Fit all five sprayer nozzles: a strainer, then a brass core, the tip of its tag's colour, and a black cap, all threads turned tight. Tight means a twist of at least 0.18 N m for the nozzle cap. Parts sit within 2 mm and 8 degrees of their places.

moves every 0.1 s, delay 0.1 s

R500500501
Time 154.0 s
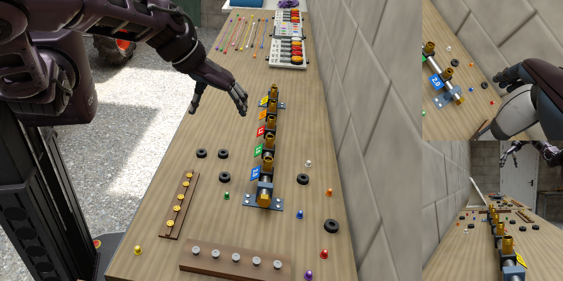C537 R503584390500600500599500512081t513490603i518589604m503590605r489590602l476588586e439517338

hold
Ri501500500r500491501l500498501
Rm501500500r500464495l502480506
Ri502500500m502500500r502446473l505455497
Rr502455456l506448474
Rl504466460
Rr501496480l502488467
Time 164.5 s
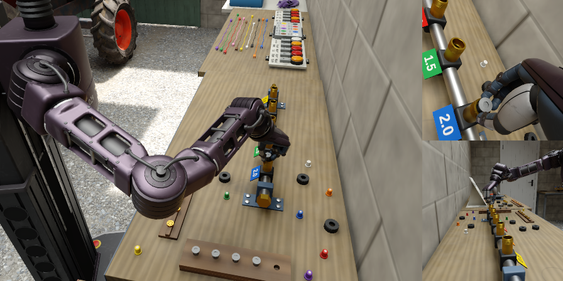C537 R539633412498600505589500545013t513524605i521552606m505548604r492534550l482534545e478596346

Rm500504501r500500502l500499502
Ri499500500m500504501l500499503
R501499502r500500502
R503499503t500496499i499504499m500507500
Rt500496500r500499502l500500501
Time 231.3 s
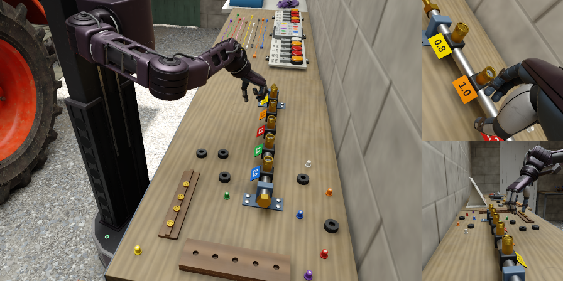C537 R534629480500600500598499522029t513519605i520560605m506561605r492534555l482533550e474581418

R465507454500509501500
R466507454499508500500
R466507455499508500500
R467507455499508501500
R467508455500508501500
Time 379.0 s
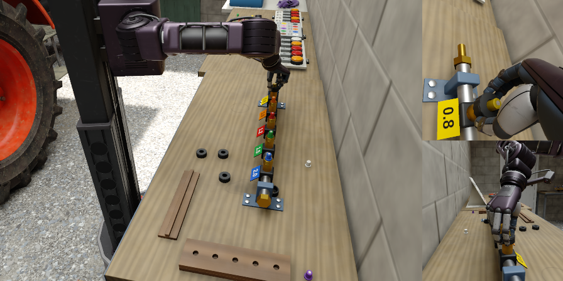C537 R560636515500600499580501559028t513519604i520559605m506560606r492534552l483533547e528565440

R499499501500560500500r500500498e504500540
R499500501500561500500r500500498l500500498e502489555
R498500500499561500500e497480562
R498499500499562500500e491474567
R498500500498562500500t500512497r500501498l500501499e483476569
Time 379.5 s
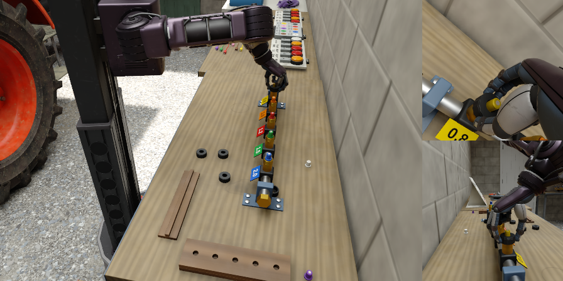C537 R561636516499600500593501464028t514519605i520558606m506559606r492534549l482533544e529563460

R498499500499559500500t500509498i499496499m499495498r500501499e479482565
R498499501499538499500t500504499i500498499m500498499
R498499500500515499500t500499500i500501500m500501500r500499501l500499501
R498499499500500500500t501497500i500503500m501503500
Rt501495500i500505500m500504500
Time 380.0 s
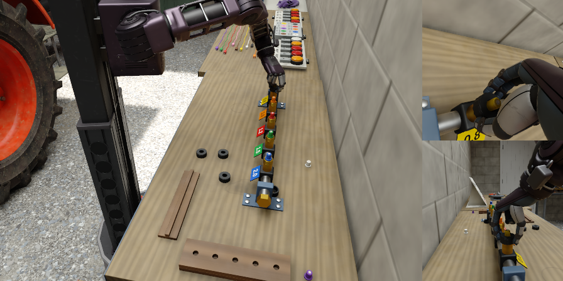C537 R561636516500600500552500414030t513518604i521559605m506561606r492534548l482533544e523556484

Rt500495500i499507500m500505500r500500502l500500502
R499500501t499496500i499504500r500501504l500500503
Rt499499500m500501500l501500502
Rr500500503l500501503
Rr500499503
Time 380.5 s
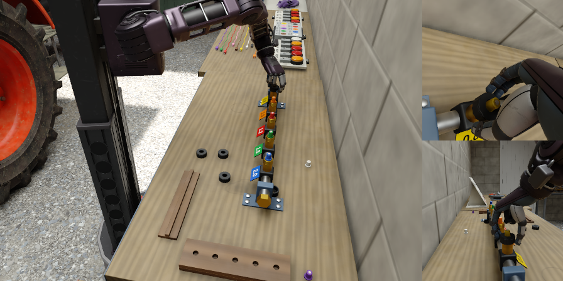C537 R560636515500600500553500415040t513513604i520566605m506566606r492535552l482533547e523556484

Rl500500502
R499500500
Rl501499501
hold
Rl500500501
hold
R498500500500490500500
R498500500500469501500e509498472
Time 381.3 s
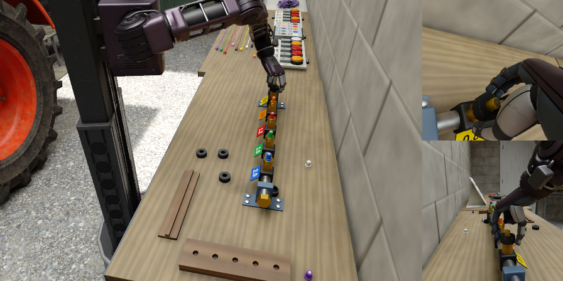C537 R560636515500600500554500416040t513513604i520566605m506565606r492533555l482533550e524556484

R499499500500451500500e515503452
R500499499501443500500e514503445
R499499500501441500500e509500448
R498499501501442500500e507511443
R499499501501441500500
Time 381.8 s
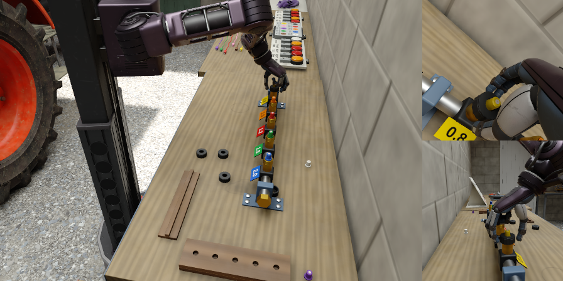C537 R560636515500600499599500485040t513513604i520566605m506565606r492533555l482533550e528556464

R500500499500441500500
R500500500500445500500
R499500501500452500500
R498500501501458501500e496482498
R498500500501464501500e496476511
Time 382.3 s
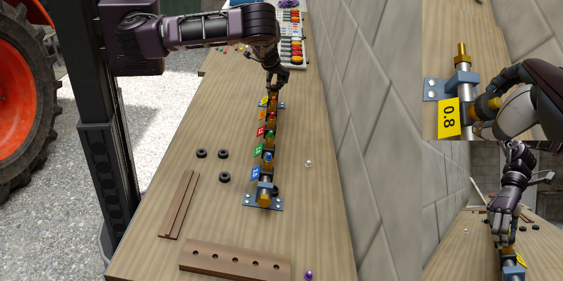C537 R560636515500600499571501570040t513513604i520566605m506565606r492533555l482533550e528557445

R501498501501471500500e498489506
R502498502501476499500
R500500501500478499500
R499500500500477500500e503545477
R499499500500478500500t500505500i500495500m500494500e501543483
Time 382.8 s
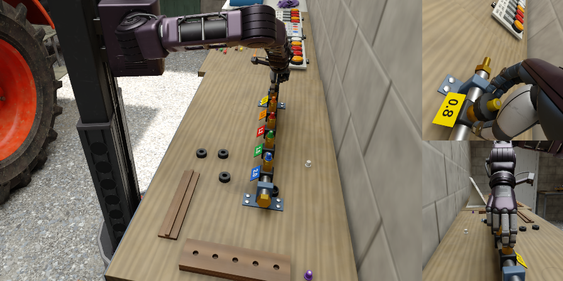C537 R560636515500600500533500595040t513513604i520566605m506565606r492533555l482533550e528558442

R499500500500485500500
R498500501500492499500i500495500m500494500
R498499501500496499500t500504500m500499499
R498500501500499500500t499504500i500500499
R499500500499509500500t500502500i500498500m500497499e500488502
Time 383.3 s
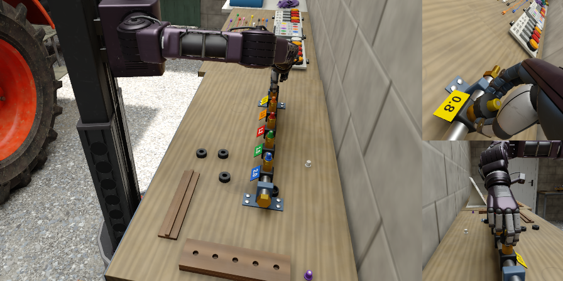C537 R560636515500600500514500599031t513518605i520561606m506561606r492533555l482533550e528570438

R499500501499519500500t500505499i500495499m499494499r500501499l500500499e500470508
R499499501500525499500t501509498i499492499m499491498r500500497l501500498
R499500500500527500500t502510498e498464516
R497500500500529501500t502512497i499493499m500492498r500500498l501500498e499485508
R497500500500533501500r500500498l501500498e501512495
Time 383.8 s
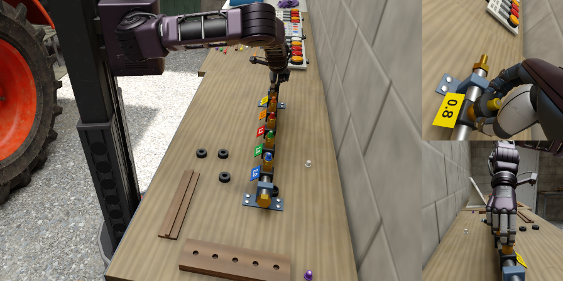C537 R560636515500600499547501588028t512519604i520560605m505559605r492533553l483533548e528558443

R499499500500536500500r500500498
R499499500500540499500r500500498l500500498
R499499501500548499500
R499499501500556500500t501510498i499492498r500500498l500500498e505510531
R499499500500560500500e504503544
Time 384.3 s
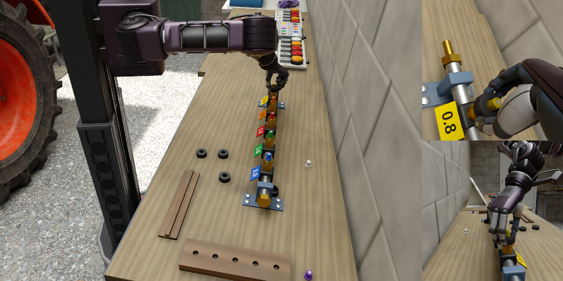C537 R560636515500600500592500538028t513520604i520560606m505559606r492534550l483533546e529564443

R498500501499562500500e500490555
R498500500499561500500t502512498i499494499r499501499l500501499e494479563
R498499500499561500500e489480565
R498500499499562500500t505512498l500501499e483483565
R498499500499554499500t505508498i499496499m500495498e481489557
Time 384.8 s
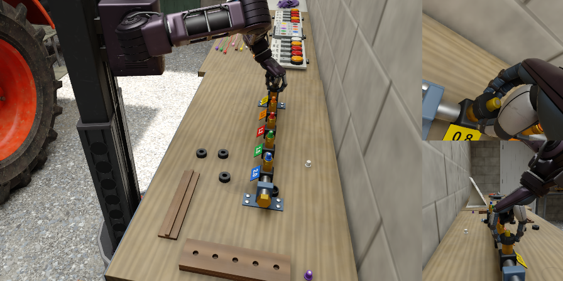C537 R560636515499600500580500440027t509519604i521559605m506559606r492534548l482534544e528559469

R499499501500531499500t502502500i499499500m500499500
R500499502500504500500t502498500i500502500m500503500l500499501
R500500500500477501500t502495500i500504500m500504500e507499480
R499500500500459500500t503494500i500505500m500507500r500499501e513502461
R499500500501451500500t503495500r500499502l501499502e514503452
